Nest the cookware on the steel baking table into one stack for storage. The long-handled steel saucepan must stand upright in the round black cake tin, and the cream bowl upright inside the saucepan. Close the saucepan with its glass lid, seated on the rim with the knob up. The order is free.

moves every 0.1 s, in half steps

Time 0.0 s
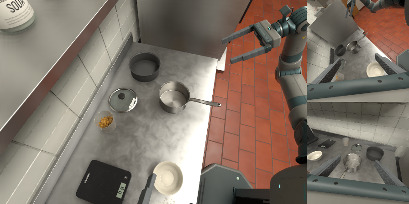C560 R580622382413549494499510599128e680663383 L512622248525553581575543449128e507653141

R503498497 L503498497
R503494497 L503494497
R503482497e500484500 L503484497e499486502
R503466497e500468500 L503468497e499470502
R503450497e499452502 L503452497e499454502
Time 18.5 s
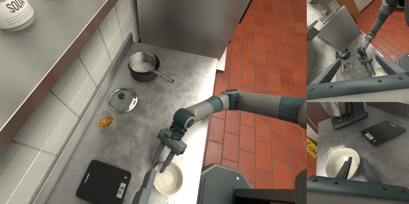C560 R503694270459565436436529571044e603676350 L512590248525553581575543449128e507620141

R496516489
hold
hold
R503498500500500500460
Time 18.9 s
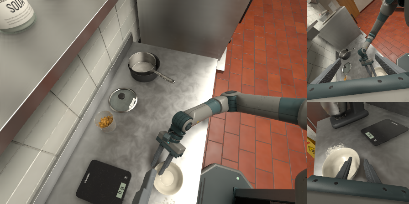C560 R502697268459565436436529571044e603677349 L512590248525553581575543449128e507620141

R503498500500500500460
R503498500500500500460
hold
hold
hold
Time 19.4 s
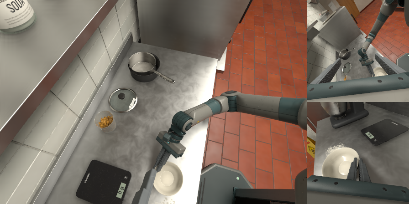C560 R502697268459565436436529571007e603677349 L512590248525553581575543449128e507620141

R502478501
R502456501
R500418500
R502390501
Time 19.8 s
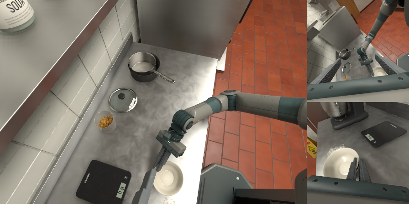C560 R502691268459565437436529571012e601675350 L512590248525553581575543449128e507620141

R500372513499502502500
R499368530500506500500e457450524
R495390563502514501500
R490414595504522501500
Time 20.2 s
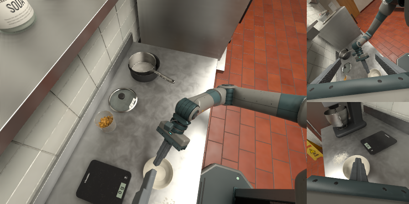C560 R502672271457565438437528573000e594667354 L512590248525552581575543449128e507620141

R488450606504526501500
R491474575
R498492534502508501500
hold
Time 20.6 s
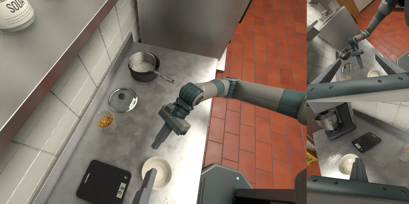C560 R500664287449566445447526581000e597662361 L512590248525553581575543449128e507620141

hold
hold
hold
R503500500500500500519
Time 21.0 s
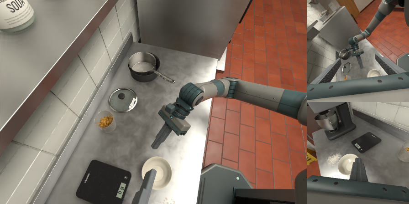C560 R500664286449566445447526581000e597662361 L512590248525553581575543449128e507620141

R499512494497496500500
R494526488497492500540
R488552480496488499524
R483572476496488499510
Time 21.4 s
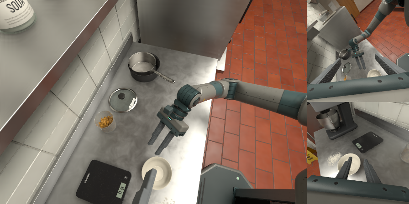C560 R499668285451566442444527578043e597664359 L512590248525553581575543449128e507620141

R483584476497490500500
R485584477497492500500
R490570481
R493552486
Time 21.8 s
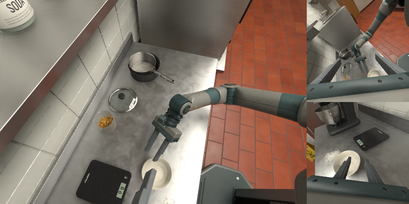C560 R496682281455565438440529574050e598670355 L512590248525553581575543449128e507620141

R498528493
hold
hold
hold
